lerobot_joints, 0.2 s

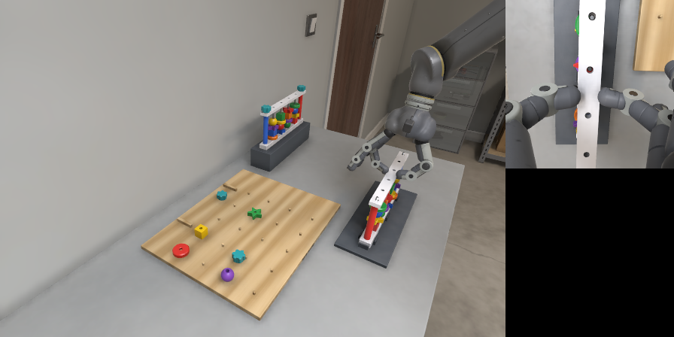R joints 58 32 22 108 -9 56 -52, 483 -261 147, 9 28 -96, 99 -11 6, 18, tips 0 -22 158, 30 94 177, 0 19 160, -30 95 176. Torso joints 779. Base. Camera 469 536 595, 40 -76 -52, -88 -47 1
{"j1.pos": 58.1, "j2.pos": 32.2, "j3.pos": 22.0, "j4.pos": 107.7, "j5.pos": -9.4, "j6.pos": 56.3, "j7.pos": -51.7, "grip.pos": 12, "thumb_x.pos": 0.0, "thumb_y.pos": -22.2, "thumb_z.pos": 158.3, "index_x.pos": 30.3, "index_y.pos": 94.0, "index_z.pos": 176.5, "middle_x.pos": 0.0, "middle_y.pos": 19.1, "middle_z.pos": 160.3, "ring_x.pos": -30.3, "ring_y.pos": 94.9, "ring_z.pos": 176.0, "t1.pos": 778.9, "forward.pos": 0.0, "left.pos": 0.0, "turn_left.pos": 0.0}

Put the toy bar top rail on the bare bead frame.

{"j1.pos": 58.0, "j2.pos": 32.6, "j3.pos": 21.9, "j4.pos": 107.8, "j5.pos": -9.2, "j6.pos": 55.7, "j7.pos": -51.5, "grip.pos": 9, "thumb_x.pos": 0.0, "thumb_y.pos": -21.7, "thumb_z.pos": 157.8, "index_x.pos": 30.3, "index_y.pos": 94.1, "index_z.pos": 176.4, "middle_x.pos": 0.0, "middle_y.pos": 18.1, "middle_z.pos": 159.8, "ring_x.pos": -30.3, "ring_y.pos": 95.6, "ring_z.pos": 175.7, "t1.pos": 778.9, "forward.pos": 0.0, "left.pos": 0.0, "turn_left.pos": 0.0}
